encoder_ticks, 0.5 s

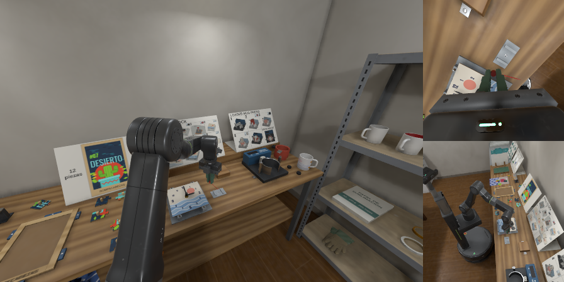R joints 59 44 66 0 70 20, 305 -540 91, 0 -1 -100, -98 -19 0, 11. Torso joints 360. Base. Camera -109 -72 633, 59 -68 -44, -76 -65 0
2721,2551,2794,2047,2843,2271,11,360,0,0,2048

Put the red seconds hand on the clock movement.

2594,2462,2961,2050,2765,2875,0,360,0,0,2048
